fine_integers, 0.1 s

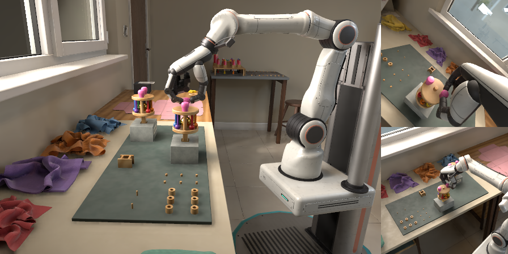R 532 -7 188, -1 1 -100, 100 -7 -1, 7, tips 24 45 155, 26 85 157, 9 61 95, -14 58 85, -30 58 76. Base. Camera 745 937 410, -23 -93 -30, -97 23 1
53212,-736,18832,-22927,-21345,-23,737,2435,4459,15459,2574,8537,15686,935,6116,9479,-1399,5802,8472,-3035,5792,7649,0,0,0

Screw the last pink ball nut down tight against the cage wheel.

53107,-722,18788,-25431,-18445,104,0,2530,4955,15307,2649,8015,15501,935,6116,9079,-1398,5902,8072,-3035,5892,7349,-9,2,1
